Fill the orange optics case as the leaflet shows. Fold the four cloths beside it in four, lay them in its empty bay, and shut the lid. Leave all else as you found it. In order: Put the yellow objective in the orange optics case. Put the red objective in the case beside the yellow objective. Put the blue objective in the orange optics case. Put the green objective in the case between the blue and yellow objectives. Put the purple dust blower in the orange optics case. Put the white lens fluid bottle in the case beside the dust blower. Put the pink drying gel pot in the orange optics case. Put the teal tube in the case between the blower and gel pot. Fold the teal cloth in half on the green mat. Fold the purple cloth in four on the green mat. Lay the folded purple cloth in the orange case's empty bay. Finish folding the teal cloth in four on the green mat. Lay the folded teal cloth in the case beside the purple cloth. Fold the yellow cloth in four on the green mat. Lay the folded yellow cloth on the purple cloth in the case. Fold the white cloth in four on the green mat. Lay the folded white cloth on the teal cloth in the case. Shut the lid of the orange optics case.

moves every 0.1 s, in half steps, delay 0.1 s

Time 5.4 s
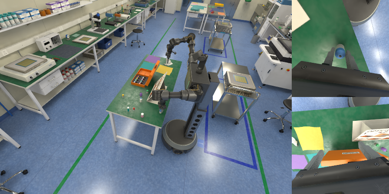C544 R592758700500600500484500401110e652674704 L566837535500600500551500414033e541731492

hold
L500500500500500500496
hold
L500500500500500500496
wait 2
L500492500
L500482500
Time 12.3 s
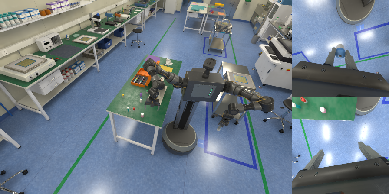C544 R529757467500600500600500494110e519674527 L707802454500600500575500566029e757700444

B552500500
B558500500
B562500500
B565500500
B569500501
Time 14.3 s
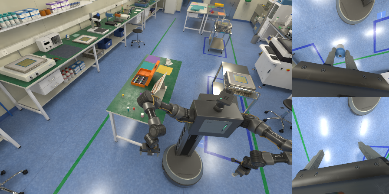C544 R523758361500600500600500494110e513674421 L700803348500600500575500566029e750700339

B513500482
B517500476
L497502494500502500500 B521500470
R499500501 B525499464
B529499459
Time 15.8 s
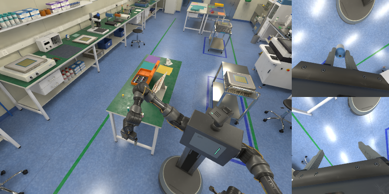C544 R482757389500600500584500446110e503674446 L630803290500600500598500520029e669700257

R498500504 L498498504 B559495419
B560495417
B561495417
B561495417
B561495416
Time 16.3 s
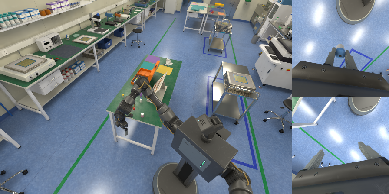C544 R467757411500600500566500425110e503674462 L582803276500600500600500492029e603700231

B562494414
B561495416
B560495418
B561495418
B559495419
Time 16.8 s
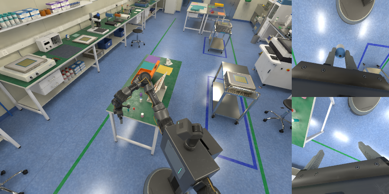C544 R458757441500600500538500408110e509674478 L524803276500600500592500461029e530700227

B557495421
B555495424
B554495427
B551496432
B548496435
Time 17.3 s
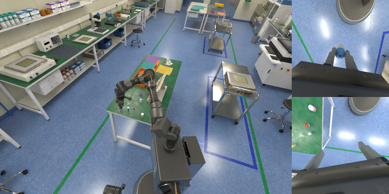C544 R459757470500600500508500400110e518674490 L471803293500600500576500435029e464700244

B545496438
B543496442
B540497448
R500500500 B536497455
B533498459
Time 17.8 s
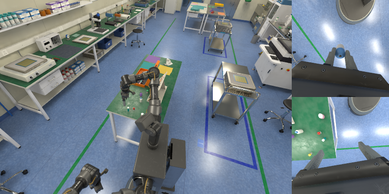C544 R467757493500600500483500401110e529674497 L435803319500600500557500418029e417700272

L503498497 B529498464
R501498499 B525498470
B521499476
L501498499 B517499482
B513499485
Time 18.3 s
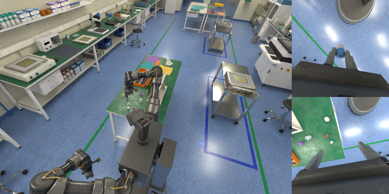C544 R475758508500600500467500406110e535674501 L414803341500600500543500410029e391700294

R499498496 L502498496 B509499489
R500498497 B505499494
B503499498
B505499499
B510499499
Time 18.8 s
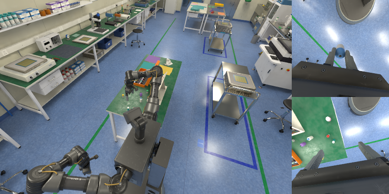C544 R475757510500600500464500407110e535674502 L409803345500600500540500408029e385700300

B517499500
B523499503
B529500507
B535500510
B541500510
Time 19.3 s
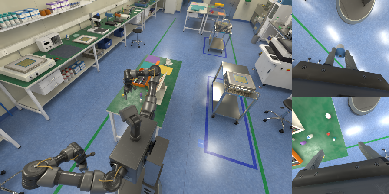C544 R469757515500600500462500407110e529674505 L400802351500600500538500407029e375700306

B546501510
B551501510
B554501508
B559502507
B562502507
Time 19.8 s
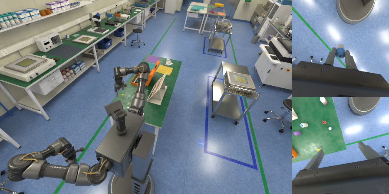C544 R448757523500600500463500407110e504674515 L379802359500600500539500408029e351700315

L499500499 B566502504
B568502502
B571502502
B572502500
B574502499
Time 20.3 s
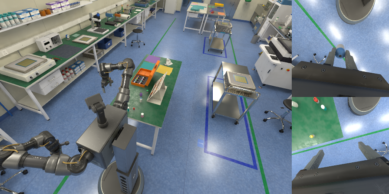C544 R413757535500600500464500407110e469674528 L347803370500600500540500408029e319700326

B574501498
B573501497
B574501498
B573501499
B572501498
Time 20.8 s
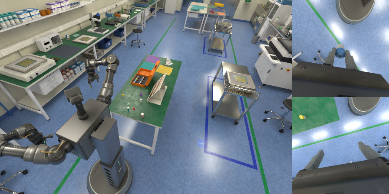C544 R371757551500600500464500407110e431674543 L306803386500600500540500408029e282700340

B568501498
B566501498
B563500497
B561500497
B556500499
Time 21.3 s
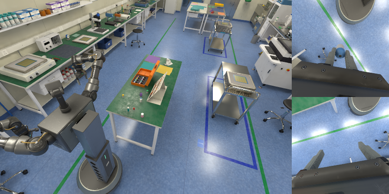C544 R337757565500600500464500407110e397674556 L271803399500600500540500408029e247700354

B553501501
B547500500
B543500498
B537500499
B531500500
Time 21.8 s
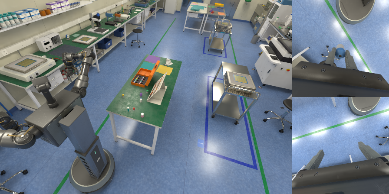C544 R311758575500600500464500407110e372674566 L245803410500600500540500408029e221700364

B525500499
B520500499
B514500500
B508500501
B504500500
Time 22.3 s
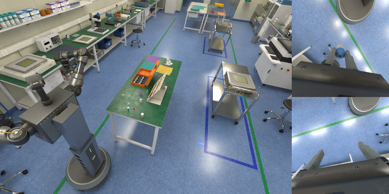C544 R299758580500600500464500407110e360674571 L233803415500600500540500408029e209700369

B504500496
B508500490
B514500482
B520500474
R497504503 B526500466
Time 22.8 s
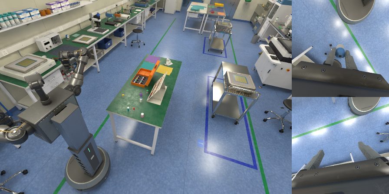C544 R301757581500600500462500408110e360674572 L231802417500600500538501407029e204700374

R500502503 L498500504 B531499459
B535499452
B539498447
B543498442
B548497437
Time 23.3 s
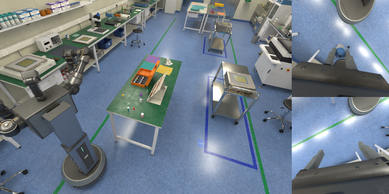C544 R309757593500600500448500415110e367674574 L214802443500600500523500403029e182700403

R500502503 L498500504 B551497433
B555496429
B558496425
B560495422
B562495420
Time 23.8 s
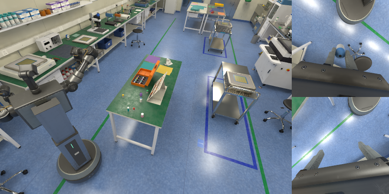C544 R327757609500600500428500431110e378674576 L197803488500600500497500400029e156700457

B564495418
B565495417
B566494416
B567494415
B567494416
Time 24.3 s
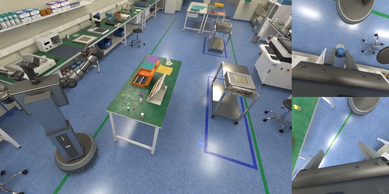C544 R351757620500600500412500453110e393674574 L193803540500600500470500405029e145700529

B566494418
B565495419
B563495422
B561495423
B559495424
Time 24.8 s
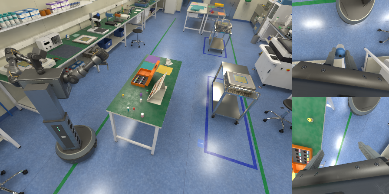C544 R383758625500600500401500487110e405674568 L207803604500600500439500421029e156700603

B557495429
B555496433
B551496437
B547497441
B543497447
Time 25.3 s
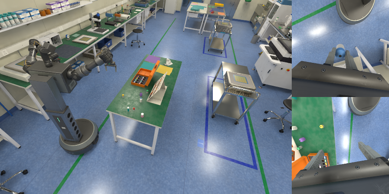C544 R409758621500600500401500514110e414674560 L233803648500600500420500440029e184700661

B539497452
B534497456
R500500500 L499498499 B529498465
B525498473
B520499479
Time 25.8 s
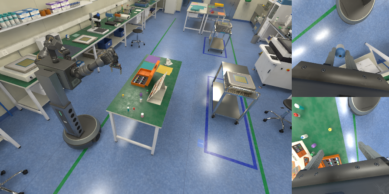C544 R425758613500600500405500532110e419674552 L258803672500600500410500456029e211700694

B514499485
R497498500 L496498498 B508499492
B504499495
L497498497
hold
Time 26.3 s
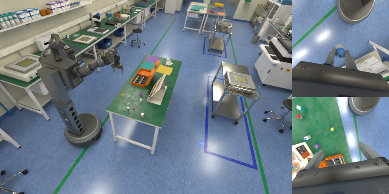C544 R430758612500600500407500537110e421674552 L265803680500600500408500461029e220700704

hold
hold
hold
hold
hold
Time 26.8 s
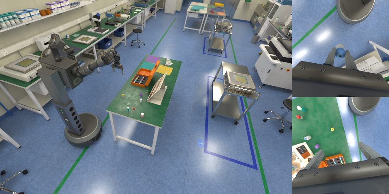C544 R430758612500600500407500537110e420674552 L265803680500600500408500461029e220700704

hold
hold
hold
B502500500
B511500500
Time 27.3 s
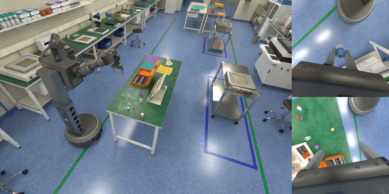C544 R430758611500600500407500537110e420674551 L265803680500600500408500461029e220700704

B524500501
B536500506
B547501511
B555502511
B560502508
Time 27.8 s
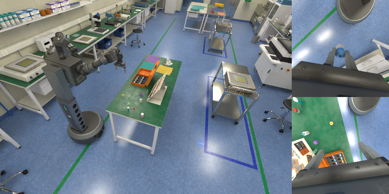C544 R437758626500600500408500538110e426674563 L274802696500600500407500462029e228700719

B562502505
B563502504
B559502503
B554502501
B544502500
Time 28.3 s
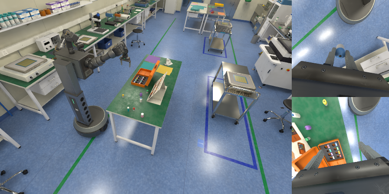C544 R449758659500600500407500537110e439674596 L285803727500600500408500461029e238700748

B533502499
B520502498
B508502496
B504501491
B507501485
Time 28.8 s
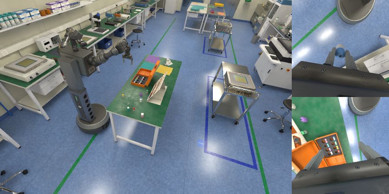C544 R454758671500600500407500537110e444674611 L289803738500600500408500461029e243700762

B513501476
B519501466
R504504504 L505502506 B524500455
B528500445
B532499438
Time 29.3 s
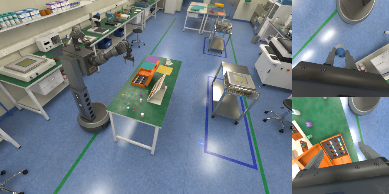C544 R459757664500600500411500545110e445674604 L302803746500600500405500470029e259700774

R502500496 B535499431
R501500499 B539498424
L503500503 B542497419
B544497416
R503502497 B544497416
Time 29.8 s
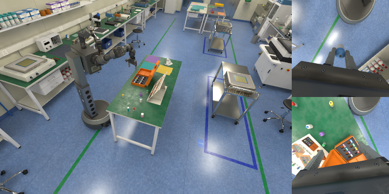C544 R473757638500600500427500568110e443674587 L344803760500600500400500497029e305700797

B546496413
B545496413
B546496414
B544496420
B542496423
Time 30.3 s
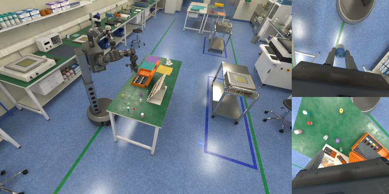C544 R479758605500600500451500587110e435674566 L394803762500600500404500527029e368700809

B540496428
B536497435
R497498500 B533497443
B529498449
B524498458
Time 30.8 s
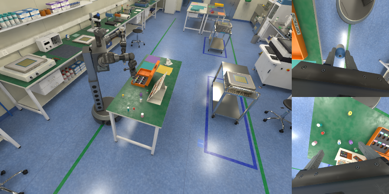C544 R476758579500600500474500597110e423674551 L433803751500600500414500551029e421700803

L496498501 B519498467
R497498500 B514499476
R499498501 L496498501 B509499486
R498498504
hold
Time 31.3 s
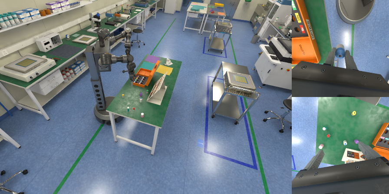C544 R474758569500600500484500599110e418674546 L447803745500600500419500559029e444700797

hold
hold
hold
hold
hold
